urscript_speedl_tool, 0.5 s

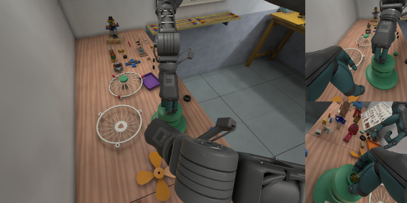R 63 430 338, 1 100 0, -1 0 -100, 33, tips 15 22 124, 24 70 125, 6 70 125, -10 41 61. L 41 375 189, 25 91 32, 79 0 -62, 28, tips 15 -17 124, 15 -77 125, 7 -44 74, -10 -41 66. Base. Camera 560, -1 76 64, 100 1 0

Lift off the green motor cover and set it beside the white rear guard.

speedl(in_tool([-0.045, -0.064, -0.158, 0.00, 0.00, 0.00]), a=5) # right
rq_move(207) # right
set_thumb([0.000, 0.000, 0.000]) # right
set_index([0.000, 0.000, 0.000]) # right
set_middle([0.000, 0.000, 0.000]) # right
set_ring([0.000, 0.001, -0.006]) # right
speedl(in_tool([0.000, 0.000, 0.000, 0.00, 0.00, 0.00]), a=5) # left
rq_move(179) # left
set_thumb([0.000, 0.000, 0.000]) # left
set_index([0.000, 0.000, 0.000]) # left
set_middle([0.000, 0.000, 0.000]) # left
set_ring([0.000, 0.000, 0.000]) # left
set_base([0.000, 0.000, 0.000])
